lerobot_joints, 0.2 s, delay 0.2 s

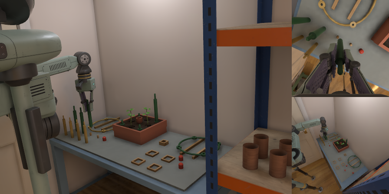R joints -75 104 80 99 74 97 136, 683 199 160, 0 -1 -100, 31 -95 1, 15. Torso joints 618. Base. Camera -314 -734 543, 83 50 -25, 49 -87 -7
{"j1.pos": -75.1, "j2.pos": 104.3, "j3.pos": 80.1, "j4.pos": 99.0, "j5.pos": 73.8, "j6.pos": 97.1, "j7.pos": 136.0, "grip.pos": 12, "t1.pos": 618.0, "forward.pos": 0.0, "left.pos": 0.0, "turn_left.pos": 0.0}

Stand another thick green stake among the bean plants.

{"j1.pos": -68.1, "j2.pos": 109.3, "j3.pos": 76.3, "j4.pos": 99.0, "j5.pos": 68.5, "j6.pos": 99.7, "j7.pos": 127.1, "grip.pos": 8, "t1.pos": 618.0, "forward.pos": -0.1, "left.pos": 0.0, "turn_left.pos": 0.0}
